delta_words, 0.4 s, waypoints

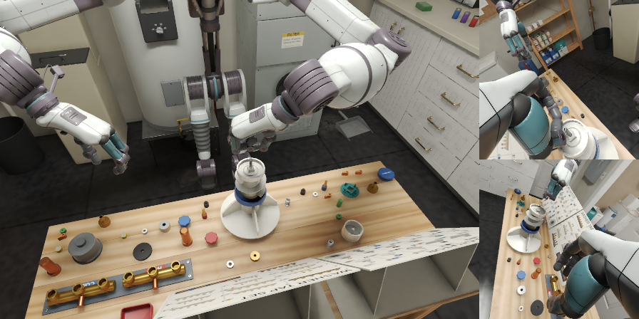R -336 501 488, 1 100 0, 95 -1 -32, 49, tips 21 23 153, 34 93 155, 9 93 155. L 20 520 539, 0 99 14, 100 -1 3, 0, tips 24 -48 133, 28 -65 136, 8 -54 90. Camera 835, -1 72 70, 100 2 0

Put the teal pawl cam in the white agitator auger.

R right 2 tipaway 0 open 1t500500500i500500500m500500500 L right 2 down 11 away 1 tipaway 0t500499499i500502499m500499497
